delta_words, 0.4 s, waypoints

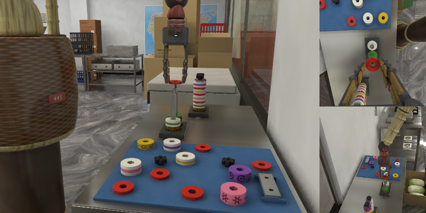R 58 157 1055, 0 100 1, -98 0 18, 47. Base. Camera 361, 0 25 97, 100 0 0

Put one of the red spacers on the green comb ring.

R right 1 down 63 near 1 tipaway 0 close 9 B500500500
